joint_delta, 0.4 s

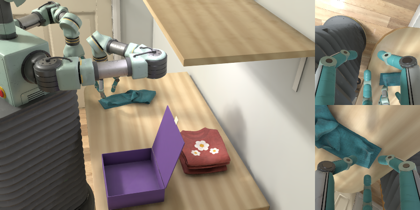R joints 93 41 -89 142 -128 113 88, 332 -163 69, 8 -3 -100, -91 40 -8, 50, tips 0 -33 147, 29 17 146, -29 16 146. L joints 90 16 -80 129 -125 120 81, 319 23 95, 0 0 -100, 99 15 0, 50, tips 0 33 147, 28 -17 146, -29 -17 147. Torso joints 243. Base. Camera -532 -1182 890, 64 53 -56, 66 -75 4

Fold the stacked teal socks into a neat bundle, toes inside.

R452488453513424478514513t500493500i506503500m494504500 L500500500500500500500499t500501500i500500500m500500499 B500500500
